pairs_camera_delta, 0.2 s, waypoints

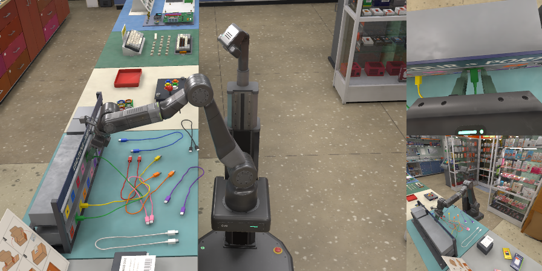R -471 81 1872, -47 74 48, 0 -54 84, 28. Base. Camera 1228, -3 -84 -54

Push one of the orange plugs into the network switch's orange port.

position x=+2 y=-3 z=-2 | base forward=+0 left=+0 turn_left=+0.0
